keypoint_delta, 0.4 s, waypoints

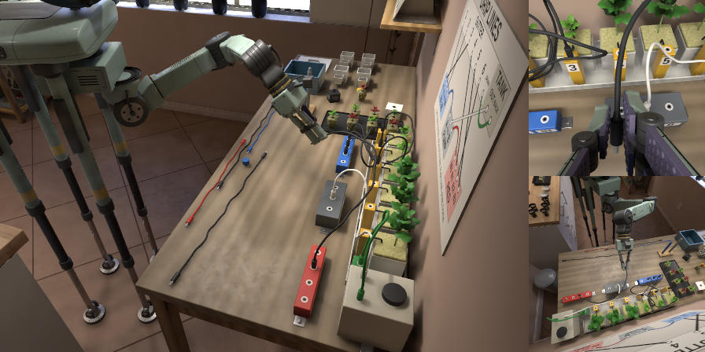R 136 522 818, 64 72 -28, -41 0 -91, 11. Base. Camera 724, -1 63 78, 100 1 0

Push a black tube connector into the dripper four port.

R506522428560407566586406582 B500500500
